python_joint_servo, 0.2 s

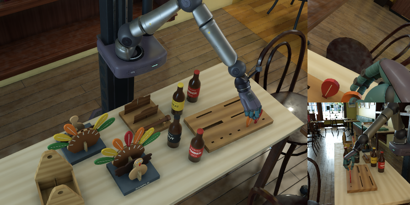R joints -47 47 -18 84 -7 15 47, 599 352 117, -1 17 -98, 100 2 0, 9, tips 15 35 125, 24 58 126, 6 60 125, -10 40 66, -21 39 59. Torso joints 622. Base. Camera 1368 -656 1401, -58 36 -73, 48 88 5
arm.servo_j([-0.818, 0.819, -0.314, 1.468, -0.118, 0.264, 0.818])
arm.gripper.move(0.009)
arm.move_thumb(0.015, 0.035, 0.125)
arm.move_index(0.024, 0.058, 0.126)
arm.move_middle(0.006, 0.060, 0.125)
arm.move_ring(-0.010, 0.040, 0.066)
arm.move_little(-0.021, 0.039, 0.059)
torso.move(0.622)
base.move(0.000, 0.000, 0.000)

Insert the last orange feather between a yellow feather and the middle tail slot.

arm.servo_j([-0.824, 0.862, -0.323, 1.475, -0.113, 0.215, 0.832])
arm.gripper.move(0.000)
arm.move_thumb(0.015, 0.039, 0.125)
arm.move_index(0.024, 0.051, 0.126)
arm.move_middle(0.006, 0.055, 0.125)
arm.move_little(-0.021, 0.039, 0.058)
